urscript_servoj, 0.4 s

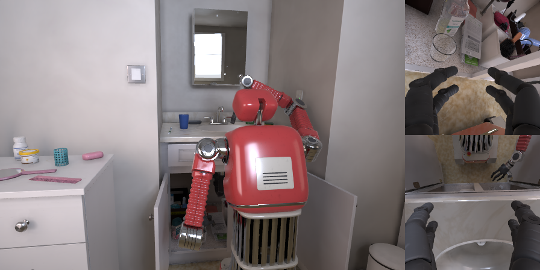R joints 139 19 -72 91 120 -115 -7, 472 -45 861, -1 0 -100, 0 100 0, 126, tips 18 -74 147, 18 74 147, -18 74 147, -18 -74 147. L joints -7 13 -4 105 52 -35 83, 442 178 209, 64 -47 -60, -4 -81 58, 50, tips 18 33 147, 18 -33 147, -18 -33 147, -18 33 147. Torso joints 141. Camera -888 402 1033, 97 -14 -18, -14 -99 1
servoj([2.4256, 0.3331, -1.2527, 1.5801, 2.1012, -1.9998, -0.1250]) # right
rq_move(0) # right
set_thumb([0.018, -0.074, 0.147]) # right
set_index([0.018, 0.074, 0.147]) # right
set_middle([-0.018, 0.074, 0.147]) # right
set_ring([-0.018, -0.074, 0.147]) # right
servoj([-0.1146, 0.2354, -0.0641, 1.8390, 0.9129, -0.6194, 1.4406]) # left
rq_move(155) # left
set_thumb([0.018, 0.033, 0.147]) # left
set_index([0.018, -0.033, 0.147]) # left
set_middle([-0.018, -0.033, 0.147]) # left
set_ring([-0.018, 0.033, 0.147]) # left
set_torso([0.141])

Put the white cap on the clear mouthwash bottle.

servoj([2.4626, 0.3280, -1.2419, 1.5814, 2.1141, -2.0110, -0.1106]) # right
servoj([-0.1103, 0.2245, -0.0512, 1.8680, 0.9037, -0.6281, 1.4347]) # left
rq_move(154) # left
set_index([0.018, -0.033, 0.146]) # left
set_middle([-0.018, -0.033, 0.146]) # left
set_ring([-0.018, 0.033, 0.146]) # left
set_torso([0.126])
